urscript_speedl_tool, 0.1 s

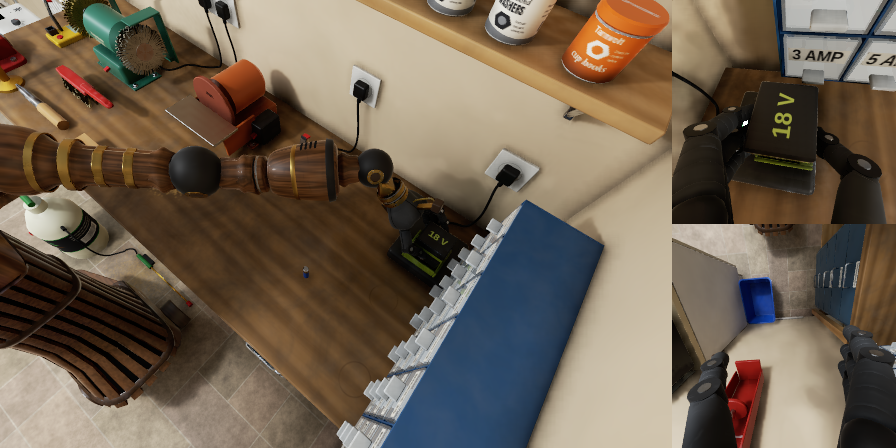R -242 391 -201, 0 100 0, 62 0 78, 126, tips 0 -75 145, 23 74 147, 0 74 147, -23 74 147. L 260 650 319, 65 68 -33, -54 11 -84, 56, tips 0 38 145, 23 -36 147, 0 -36 146, -23 -36 146. Camera 751, 6 88 48, 100 -7 0

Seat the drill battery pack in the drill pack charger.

speedl(in_tool([0.000, 0.000, 0.000, 0.00, 0.00, 0.00]), a=5) # right
rq_move(0) # right
set_thumb([0.000, 0.000, 0.000]) # right
set_index([0.000, 0.000, 0.000]) # right
set_middle([0.000, 0.000, 0.000]) # right
set_ring([0.000, 0.000, 0.000]) # right
speedl(in_tool([-0.015, -0.002, 0.016, 0.00, 0.00, 0.00]), a=5) # left
rq_move(171) # left
set_thumb([0.000, 0.000, 0.000]) # left
set_index([0.000, 0.000, 0.000]) # left
set_middle([0.000, 0.000, 0.000]) # left
set_ring([0.000, 0.000, 0.000]) # left
